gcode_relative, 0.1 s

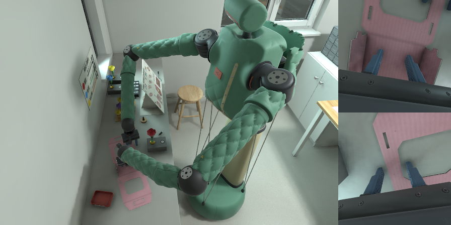R 619 -292 12, 0 0 -100, 99 -16 0, 50. L 710 -164 28, -5 -33 -94, -99 16 0, 50. Base. Camera 884 674 1244, -36 -62 -69, -86 51 -1

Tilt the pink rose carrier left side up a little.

T1 G91 G1 X-0.5 Y0.4 Z-0.2 A0.0 B0.0 C0.0 S50.5
T2 G91 G1 X0.1 Y0.1 Z-3.7
